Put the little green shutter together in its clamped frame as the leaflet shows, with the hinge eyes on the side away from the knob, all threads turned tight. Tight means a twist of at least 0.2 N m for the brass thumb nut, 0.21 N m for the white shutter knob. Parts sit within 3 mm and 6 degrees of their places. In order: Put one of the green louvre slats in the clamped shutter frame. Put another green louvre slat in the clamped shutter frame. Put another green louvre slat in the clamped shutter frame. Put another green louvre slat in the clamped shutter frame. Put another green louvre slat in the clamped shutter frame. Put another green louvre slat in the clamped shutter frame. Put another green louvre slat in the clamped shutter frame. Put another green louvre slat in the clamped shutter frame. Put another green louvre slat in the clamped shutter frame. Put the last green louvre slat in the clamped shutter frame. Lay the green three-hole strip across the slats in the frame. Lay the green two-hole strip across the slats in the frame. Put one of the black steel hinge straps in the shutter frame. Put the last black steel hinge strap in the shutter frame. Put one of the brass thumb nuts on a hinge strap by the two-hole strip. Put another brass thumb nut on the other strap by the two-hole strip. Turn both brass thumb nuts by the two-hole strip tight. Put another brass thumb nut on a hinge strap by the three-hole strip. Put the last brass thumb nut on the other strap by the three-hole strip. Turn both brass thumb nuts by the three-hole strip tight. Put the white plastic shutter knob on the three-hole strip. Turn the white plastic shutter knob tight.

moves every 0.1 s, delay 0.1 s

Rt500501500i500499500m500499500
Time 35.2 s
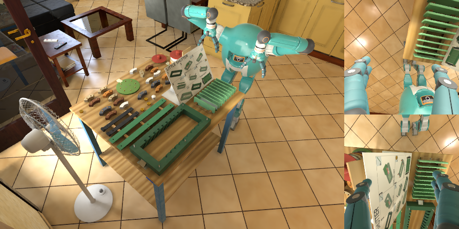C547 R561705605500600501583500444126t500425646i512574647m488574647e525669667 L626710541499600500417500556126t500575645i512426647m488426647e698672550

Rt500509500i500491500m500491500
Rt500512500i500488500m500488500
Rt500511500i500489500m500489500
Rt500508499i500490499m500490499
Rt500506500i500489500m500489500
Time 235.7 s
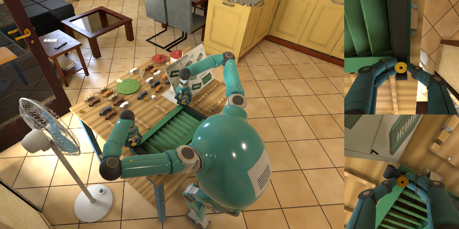C547 R516758519500600500597500477017t500483645i512516646m488518646e584693549 L442758434500600500423500437017t500518645i512484645m488484646e438693359

R501500500500555500500t500510497i500495499m500490497 L500499501501555500500t500489496i500506498m500509497
R501499500499555500500t500511496i500494498m500489497 L500500501501555499500t500487496i500507498m500510497
R501500500499555500500t500513495i500492498m500488496e501495498 L501500501500555500500t500486494i500508497m500511496e499501501
R500500501500555500500t500514494 L501500501500555500500t500485494i500509497m500512496
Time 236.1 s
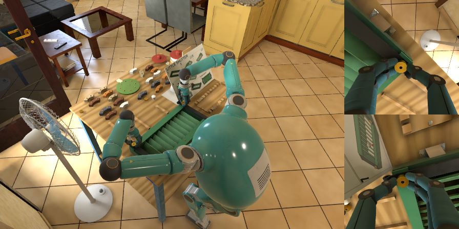C547 R517758519500600500550500413017t500483645i512516645m488518646e585691548 L442758434501600500401500512016t500517645i512484645m488484646e438694359

R500500500500555500500t500513495i500493498m500489496 L501500501500555500500
R500500500500555500500t500511496i500494498m500490497e501495498 L501500501500554499500t500487495m500511496e499499501
R500500500500555500500t500510496 L501500501500554499500i500507498
R500500500500555500500i500495498m500491497 L502500500500555500500t500488496m500510497
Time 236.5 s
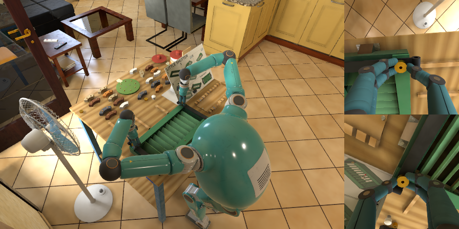C547 R517758519500600500471500404016t500483645i512516646m488517646e585689548 L442758434500600500441500581016t500517645i512484645m488484646e437694360

R500500500500555501500t500509496e501495498 L502500500500555500500t500489496m500509497
R500500500500555501500t500509497i500496499m500492498 L501500500500555499500t500490496i500506498
R499500500499555500500 L501500500500555499500m500508497e500500500
R499500501499555500500t500510496i500495498m500491497 L501500500500554500500t500492497i500505499
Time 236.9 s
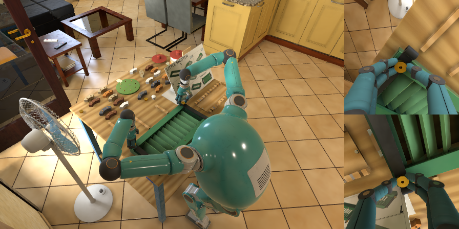C547 R517758519500600500410500456017t500483645i512516646m488517646e585687547 L442758434500600500519500598016t500517645i512484646m488484646e437695360

R500500501500556500500e500494498 L501500499500554500500m500507498
R499500500500556500500t500509497i500496499m500493498 L501500499500555499500
R499500500500554500500t500512496i500494498m500491497 L501500499500554499500m500508497
R499500501500546500500t500520491i500488495m500484494 L500500499500546500500t500483492i500512495m500515494
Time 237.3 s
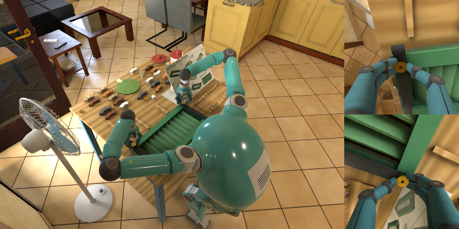C547 R517758519500600500407500537017t500483645i512516646m488517646e585685546 L443758434500600500584500554017t500517645i512483646m488483647e437695360

R500500501500537500500t500526487i500483493m500480491e500495498 L500500499500537500500t500482492i500513495m500516494
R500500501500533500500m500480491 L500500500500533499500m500515494
R499500501500531500500t500526487i500483493m500479491 L500500500500530499500
R500500502500520500500 L500500500500519500500t500482492i500513495m500516494
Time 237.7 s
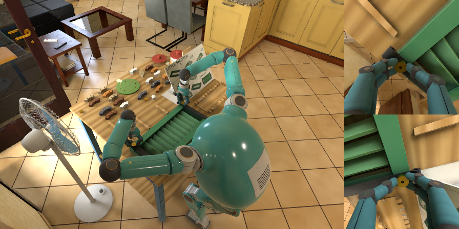C547 R517759518501600500444500583015t500484645i512515645m488516646e584684546 L443758434500600500600500496015t500517645i512484645m488484646e437697359

Lt500479490i500515494m500518493
Lt500477489i500517493m500520492
Lt500475487i500518492m500520491
R500500502500502500500 L500500500500502500500
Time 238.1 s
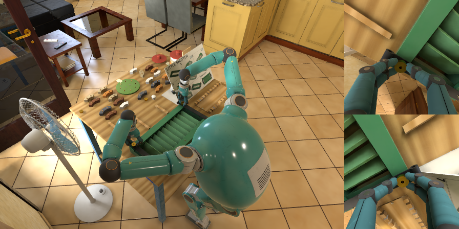C547 R517759518501600500460501592015t500484645i512515645m488516646e584684546 L443758434500600500598500480015t500516645i512485645m488485646e437697359

R500500502500512500500 L500500500500511500500e501497499
R500500501500522500500 L500499500500520499500
R500500501500527500500e500496498 L500499500500524499500
R500500501500529500500 L500500500500525500500
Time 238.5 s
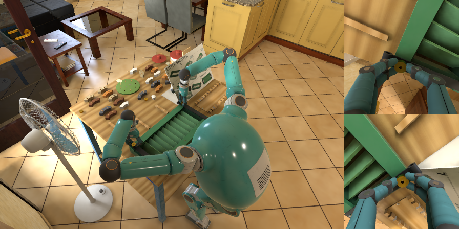C547 R517759518500600499481501598015t500484645i512515645m488516646e584684545 L443758434500600500592500461015t500516644i512485645m488485646e437696359

R500500501500529500500 L500500500500525500500
R500500502500527500500 L500499500500523500500
R500500501500517500500 L500499500500515500500
hold
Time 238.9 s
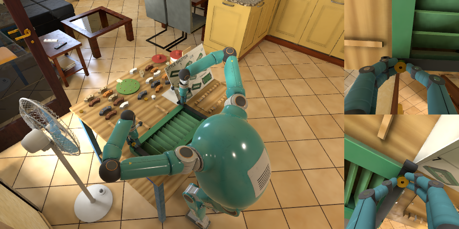C547 R516759518500600499520500598014t500484645i512514645m488516646e584682545 L443758433499600500574500433015t500516644i512484645m488485646e437697359

R501500501500502500500
hold
hold
hold
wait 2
